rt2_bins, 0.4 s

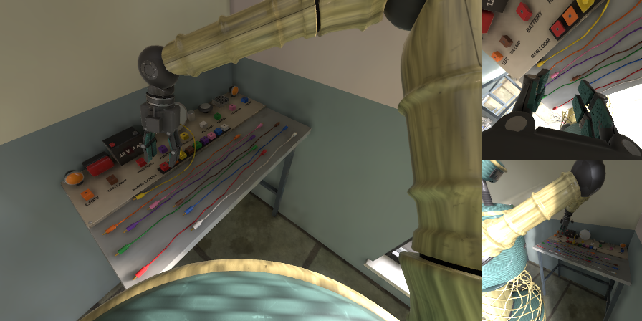R 516 237 161, -25 17 -95, -10 -98 -15, 54. Base. Camera 130 3 566, 68 2 -74, 3 -100 0

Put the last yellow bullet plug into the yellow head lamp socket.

0 119 151 112 129 170 87 131 128 128 128
